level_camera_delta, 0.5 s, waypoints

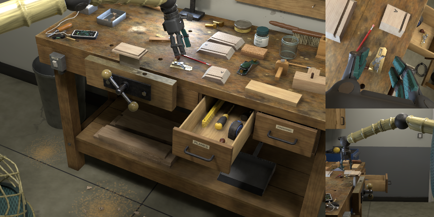R 93 1030 1843, 31 94 -12, -34 -1 -94, 62. Camera 2025, 1 59 80, 100 -1 0

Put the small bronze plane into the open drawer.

R502568498500502500501
